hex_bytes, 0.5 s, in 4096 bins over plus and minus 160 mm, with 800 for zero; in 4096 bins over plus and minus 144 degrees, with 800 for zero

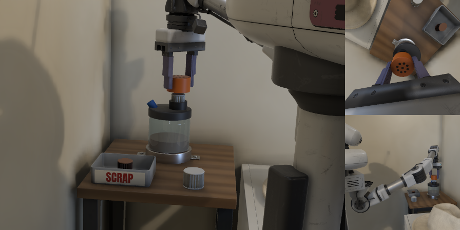R 22 193 1176, 0 100 0, -77 0 -64, 53. Base. Camera 1221, 1 22 97, 100 -4 0

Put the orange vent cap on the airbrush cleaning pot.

80180493D8008008009C5800800800
